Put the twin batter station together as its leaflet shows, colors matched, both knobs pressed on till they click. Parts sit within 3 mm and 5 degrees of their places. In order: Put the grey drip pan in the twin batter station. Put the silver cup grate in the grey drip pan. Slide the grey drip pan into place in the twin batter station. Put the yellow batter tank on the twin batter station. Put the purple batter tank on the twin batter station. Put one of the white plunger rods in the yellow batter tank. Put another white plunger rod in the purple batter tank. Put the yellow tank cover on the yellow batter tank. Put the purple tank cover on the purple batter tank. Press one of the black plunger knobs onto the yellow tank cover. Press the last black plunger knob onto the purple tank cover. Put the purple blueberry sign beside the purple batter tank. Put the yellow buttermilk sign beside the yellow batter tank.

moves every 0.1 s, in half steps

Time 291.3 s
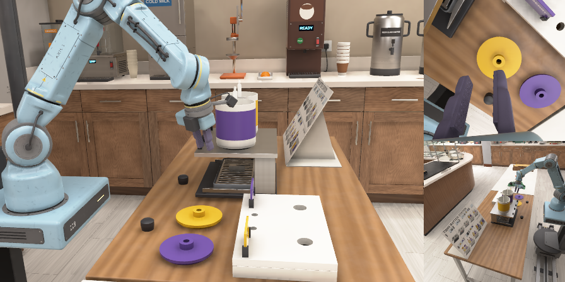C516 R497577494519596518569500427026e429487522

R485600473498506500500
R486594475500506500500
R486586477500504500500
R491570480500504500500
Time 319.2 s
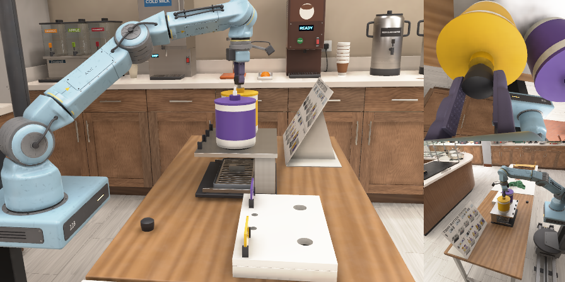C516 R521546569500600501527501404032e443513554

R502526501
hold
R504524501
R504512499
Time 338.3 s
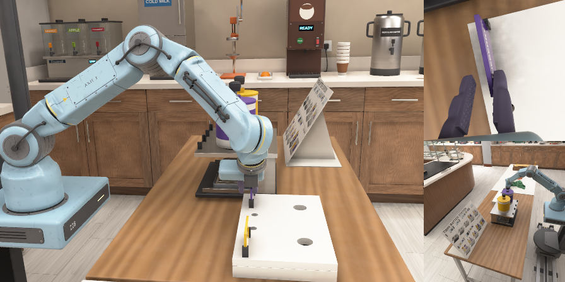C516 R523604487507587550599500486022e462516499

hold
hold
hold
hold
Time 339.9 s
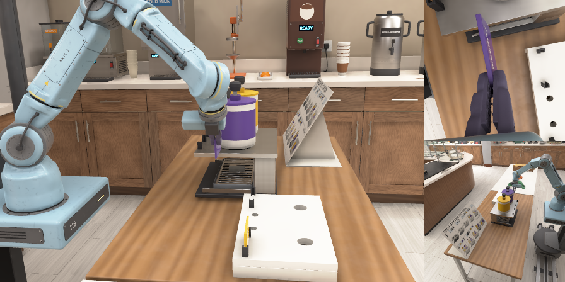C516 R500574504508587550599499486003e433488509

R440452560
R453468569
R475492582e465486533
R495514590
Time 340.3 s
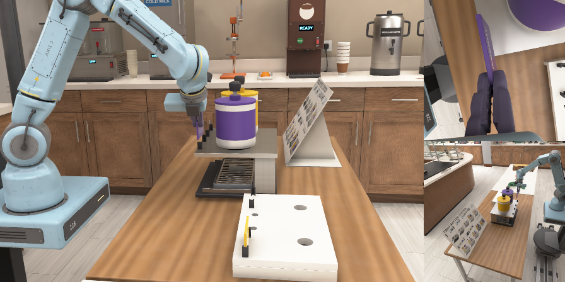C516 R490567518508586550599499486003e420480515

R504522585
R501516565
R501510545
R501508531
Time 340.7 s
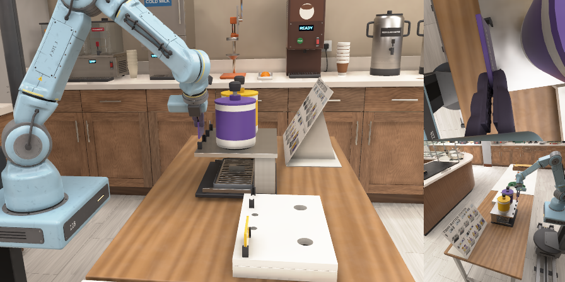C516 R490571534507587550599500486003e420481521

R501504512
hold
hold
R500500502496500501500
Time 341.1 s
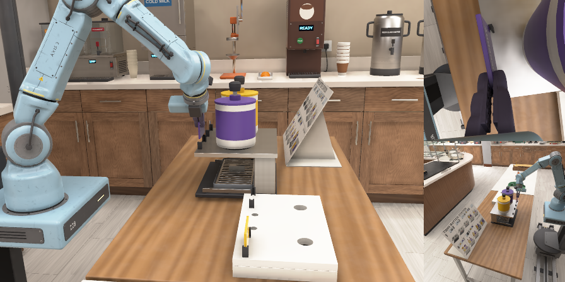C516 R490572535507586550599500486003e420482521

R500502502492500502500
hold
R500504500496500501500
R500506500
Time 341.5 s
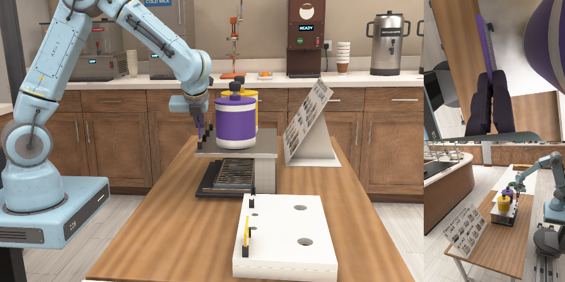C516 R490572535506589546599500486003e420482523

hold
R500504500
R498504500
R499502502
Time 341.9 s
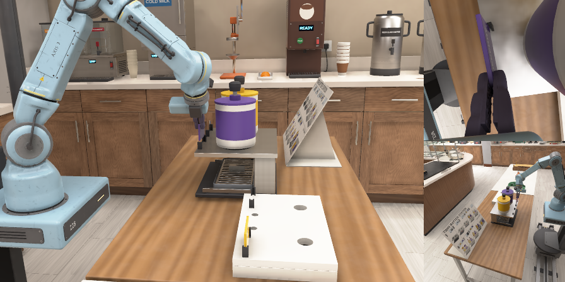C516 R490573536506589546599500486003e420482523

R501500504
R500502502502498500500
R500506500506500499500
R500508498508500498500
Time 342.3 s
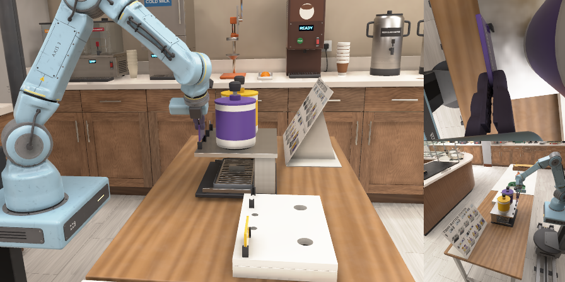C516 R490574536507588547599500486003e421482523

R500510498506500499500
R500514498
R500516498
R500516498
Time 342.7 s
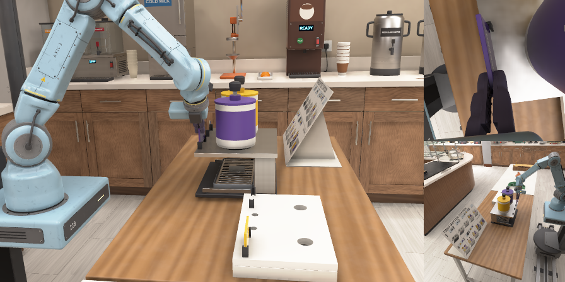C516 R490577536507587550599500486003e423483522

R500514498
R500508500
R500506500
hold
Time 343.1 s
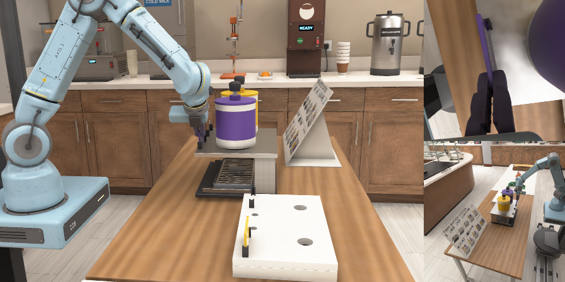C516 R490579536507587550599500486003e424484523

hold
hold
R500500500500500500516
hold
hold
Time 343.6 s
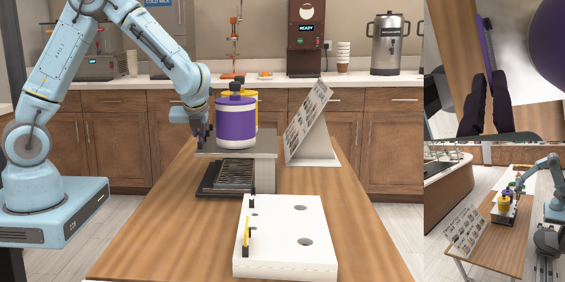C516 R490579535507587550599500486015e424484522

hold
hold
hold
hold
R502500500
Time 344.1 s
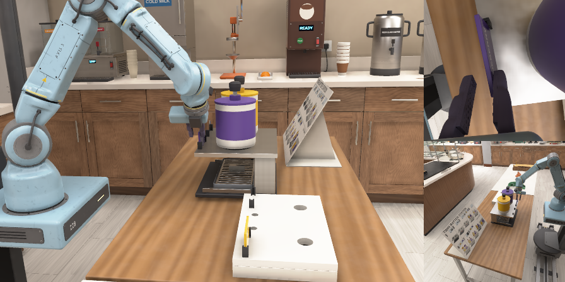C516 R490579535507587550599500486022e424484522

R504484499
R507454496
R512452472
R518484436
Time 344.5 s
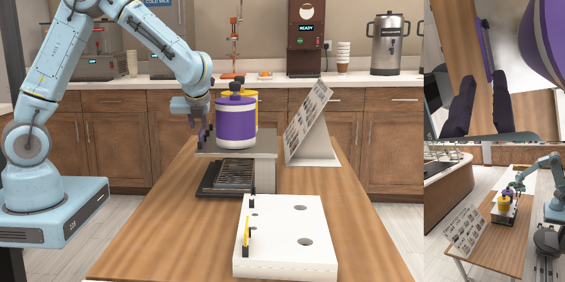C516 R492572531507587549599499486022e422482521

R526512410
R528520401
R525522399
R526522403
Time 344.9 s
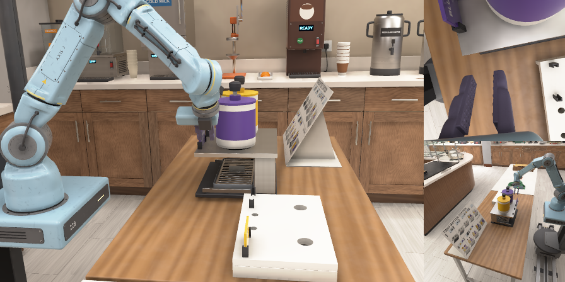C516 R498576510507587550599500486022e431486513

R526522403
R526522403
R524522404
R526522401e546540452
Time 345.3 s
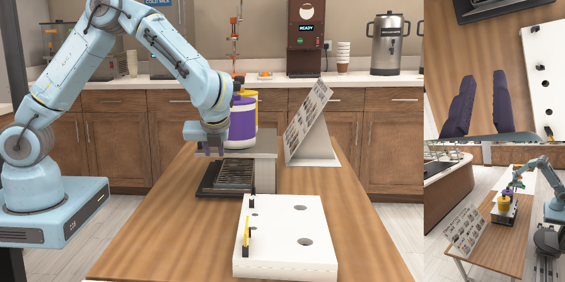C516 R503581488507587550599500486022e441493503

R526522401e546542450
R526522403500500500500
R526522401
R526522401
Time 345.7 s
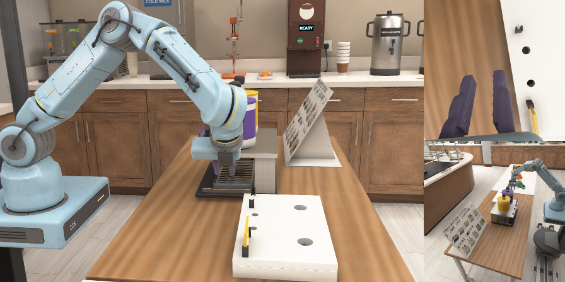C516 R509586466506587550599500486022e450503490

R526520401
R526520403
R527522405
R525522406
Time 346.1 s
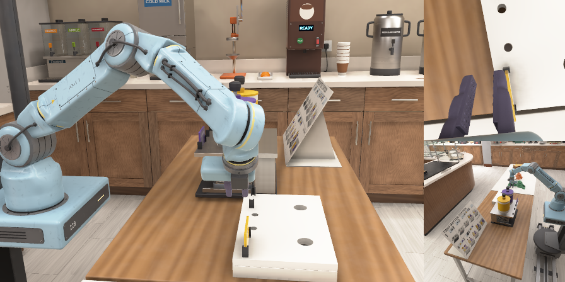C516 R515590445506587550599501486022e456515475

R521518417
R519516432
R514512447
R508508465
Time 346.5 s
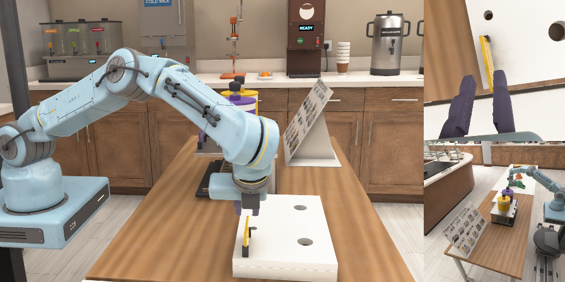C516 R518593431506587549599501486022e458528462

R504504483
hold
hold
hold
R492520500
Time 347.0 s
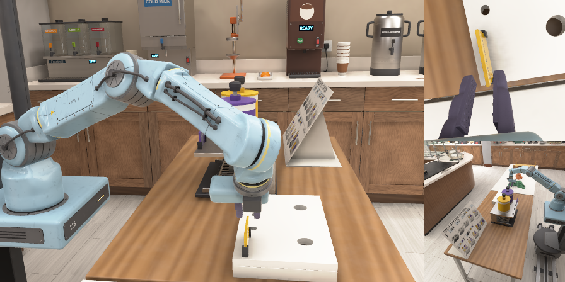C516 R518593430507587549599500486022e458530460

R484538502500502498500
R486544501
R492536502500500500500
R496530499
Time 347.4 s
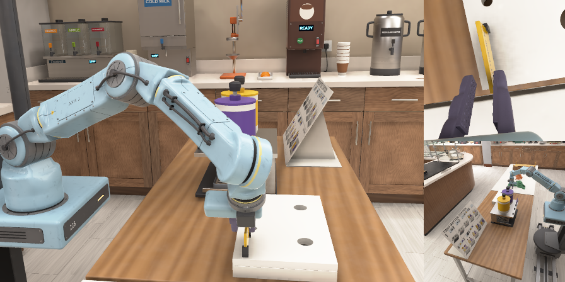C516 R516601430508587549599499485022e459530461

R498518500
R498508500
hold
hold
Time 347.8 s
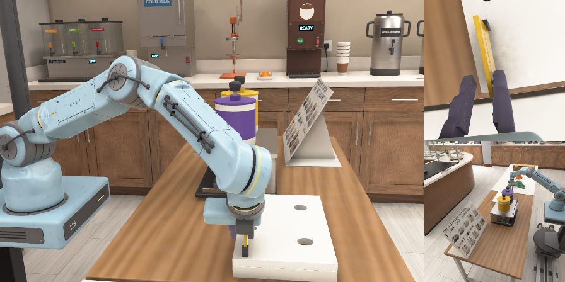C516 R515604430507587549599500486022e459531460

hold
R500498500500500500478
hold
hold
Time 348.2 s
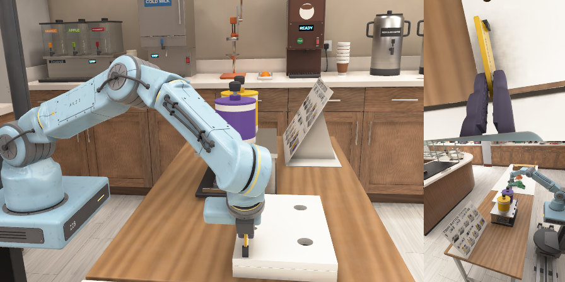C516 R515604430507587549599500486005e459531460

hold
hold
hold
R502486500
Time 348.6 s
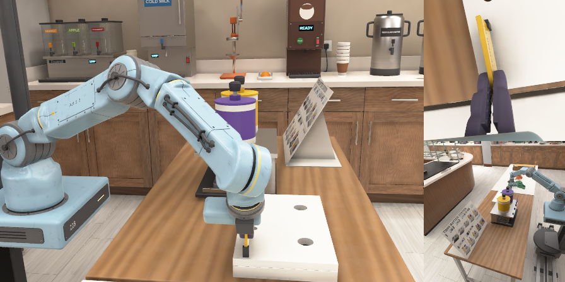C516 R515604430507587549599500486003e459531460

R502462500
R493442512
R480434538e484436543
R469432561
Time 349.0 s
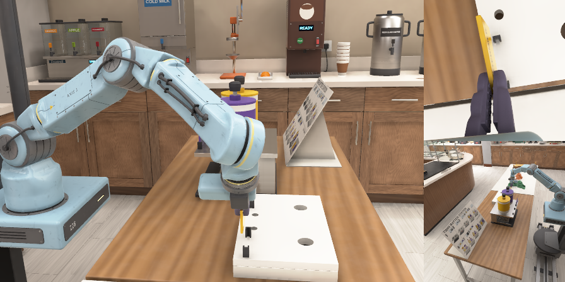C516 R513591436508587549599499485003e457522465

R462434573
R457434576
R456432581
R458434582
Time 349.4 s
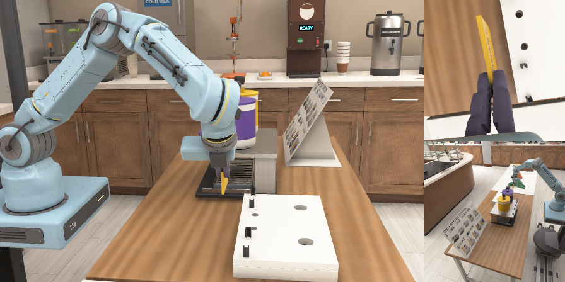C516 R504577452508587549599499485003e448504479

R458436582
R461440586
R467444592
R472454599
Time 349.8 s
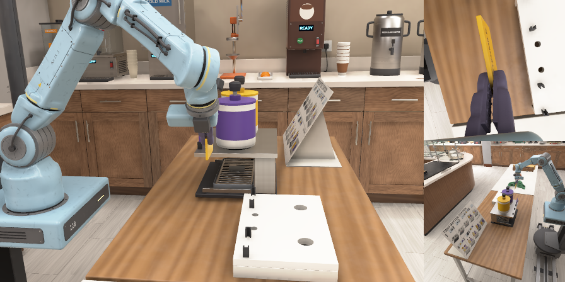C516 R496565471508587549599499485003e435490492

R477464602
R484474605
R493482607
R498488610
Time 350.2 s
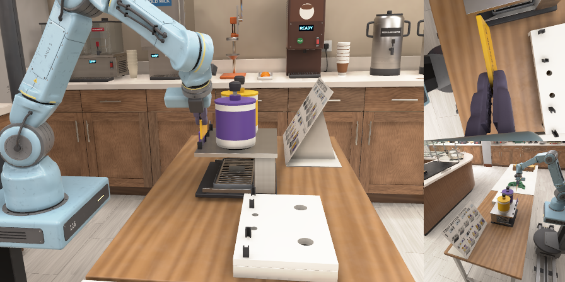C516 R493560495508587549599499485003e424482503

R502494611
R504498612
R504500610
R503500608e488498542
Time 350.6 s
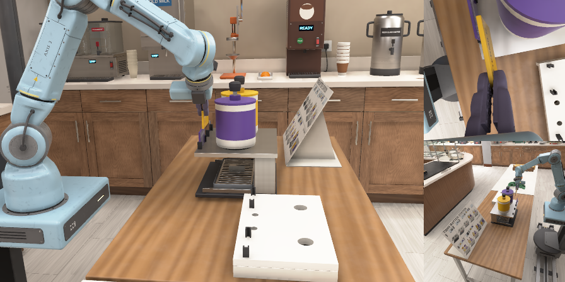C516 R494559519508587550599500486003e419480511

R503500608
R504500610
R503500608
R504500610
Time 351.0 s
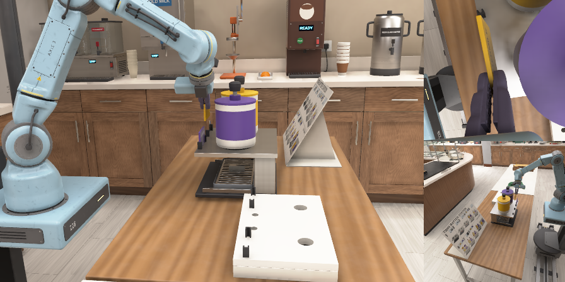C516 R495559543508587549599500486003e417480520

R504500610
R503506608
R504516602
R503534582
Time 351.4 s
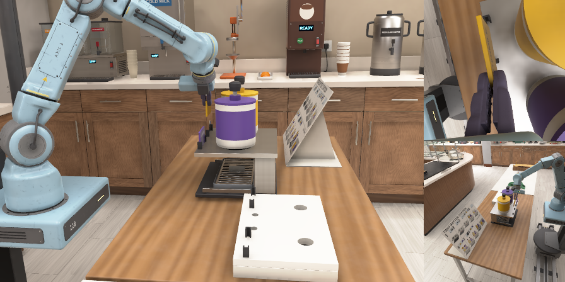C516 R495562566507587549599500486003e418483529

R502550551500500500500
R500550525
R500536508
R499522502
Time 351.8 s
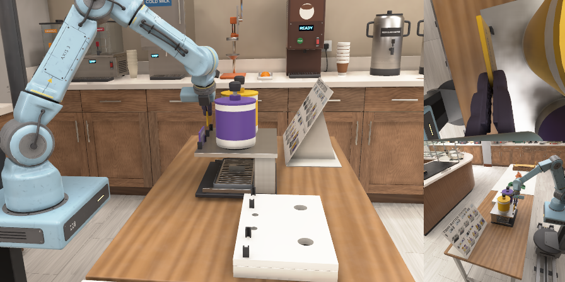C516 R496571572507587550599500486003e422486534

hold
R500502498
hold
hold
hold
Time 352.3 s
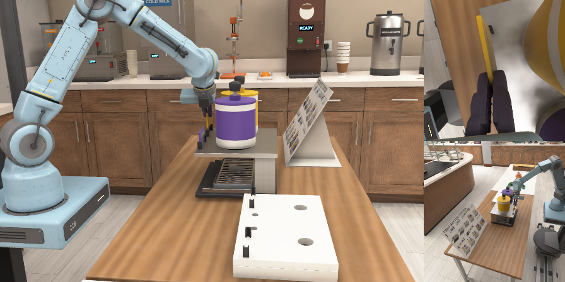C516 R495572571507587550599500486003e422486535

R498498500496498501500
R498496500494498501500
R499498502494500501500
R500504502496500501500
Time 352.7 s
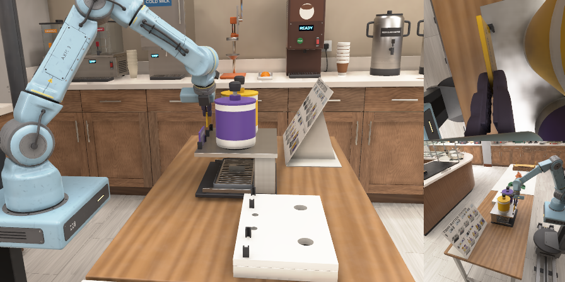C516 R495572572506588547599500486003e422486535

R500506502
R500504500
R500504500
R500504500
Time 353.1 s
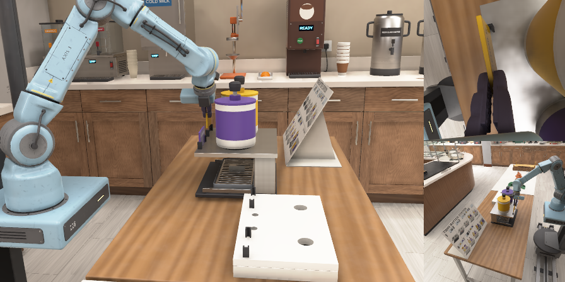C516 R495573572506589546599500487003e422487536

R500502502
R501500504
R500502502502500500500
R500506500506500499500
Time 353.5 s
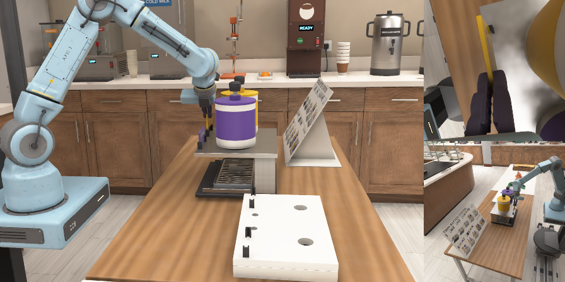C516 R495573572506588547599500487003e423487536

R500508498506500499500
R500512498506500499500
R500516498
R500520498
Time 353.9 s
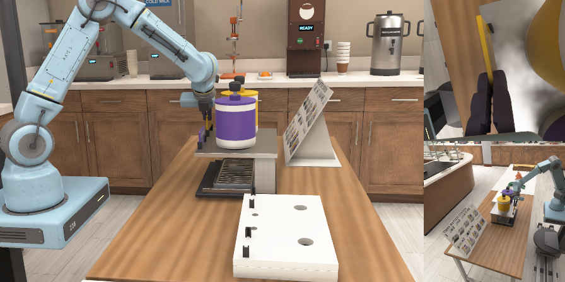C516 R495575572507586550599500486003e424487535

R498516500
R500512500
R500510500
hold
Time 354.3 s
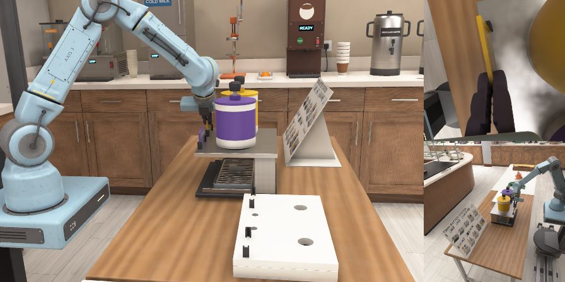C516 R495578572507586550599500486003e425488535

R500502498
Re500502508
hold
hold
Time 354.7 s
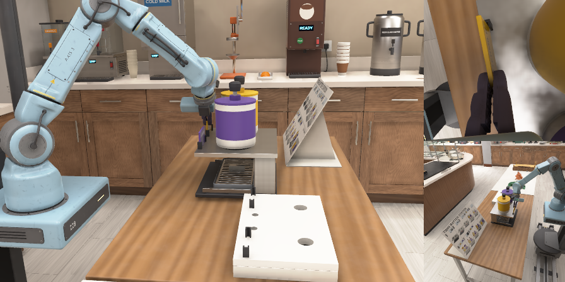C516 R495579572507586550599500486003e425488536

R500500500500500500540
R500500500500500500540
R500500500500500500540
R500500500500500500540
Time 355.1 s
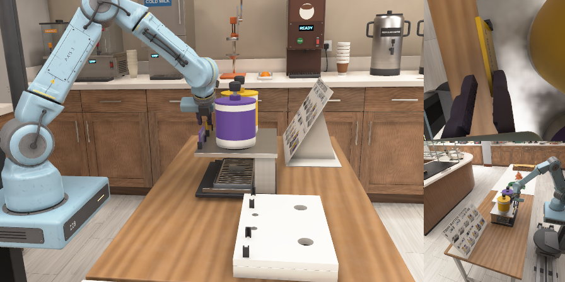C516 R495579572507586550599500487027e425488536

R500500500500500500540
R500500500500500500531
hold
hold
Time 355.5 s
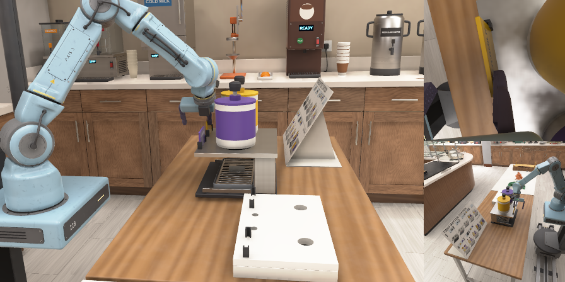C516 R495579572507586550599500487072e425488536

hold
R502500500
R504496499
R504470499
R496446493
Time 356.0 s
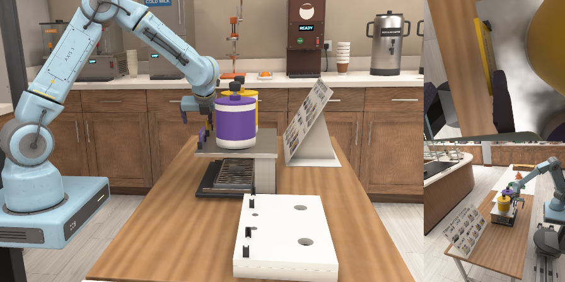C516 R496576571507586550599500486072e424488536

R470448468
R445468443
R434478430
R431480426
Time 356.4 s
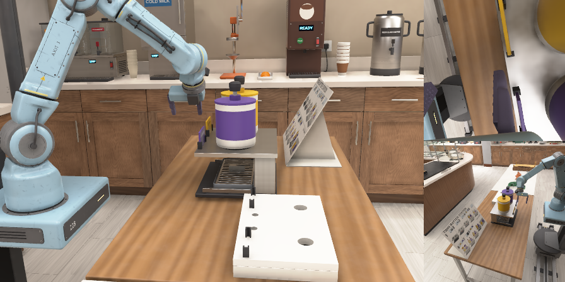C516 R486568561508586550599499486072e414480527

R429482427
R429484429
R432484430
R437484433
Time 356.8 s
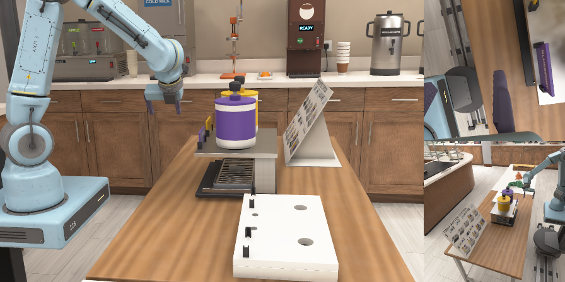C516 R471564545508586550599499486072e400474515

R445486443
R456490455
R470494468
R481496480
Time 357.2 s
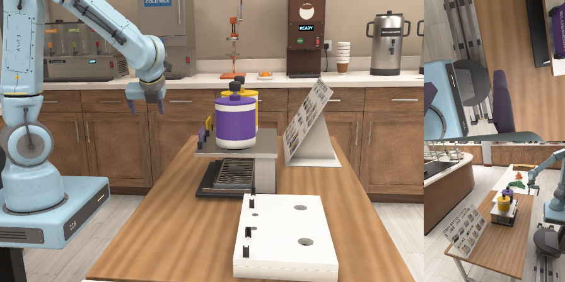C516 R461561535508586550599499486072e390471507

hold
R498500499
hold
hold
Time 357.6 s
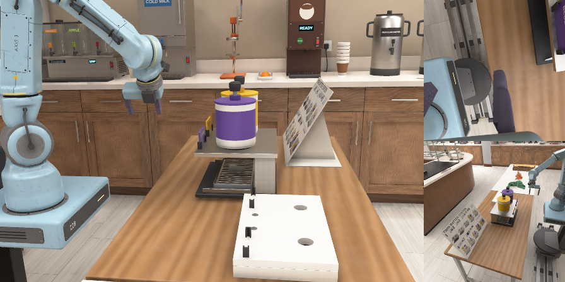C516 R460561534507586550599500486072e389471506

hold
hold
hold
hold
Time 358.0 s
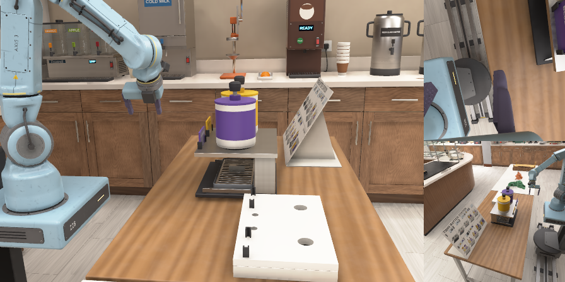C516 R460561534507586550599500486072e389471506

hold
hold
hold
hold
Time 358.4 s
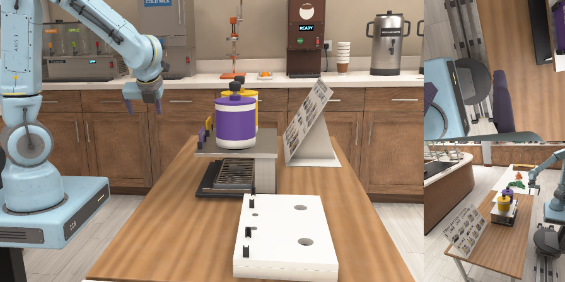C516 R460561534507586550599500486072e389471506

done
